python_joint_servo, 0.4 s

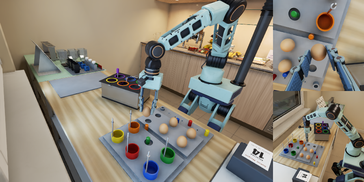R joints -20 41 -37 92 29 56 -57, 566 -50 111, 1 0 -100, 52 -86 1, 42. Torso joints 294. Base. Camera 992 341 491, -59 -67 -45, -77 64 7
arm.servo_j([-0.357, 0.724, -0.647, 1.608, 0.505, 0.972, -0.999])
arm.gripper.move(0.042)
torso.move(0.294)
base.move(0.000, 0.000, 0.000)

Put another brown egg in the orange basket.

arm.servo_j([-0.344, 0.833, -0.683, 1.434, 0.560, 1.065, -0.719])
arm.gripper.move(0.039)
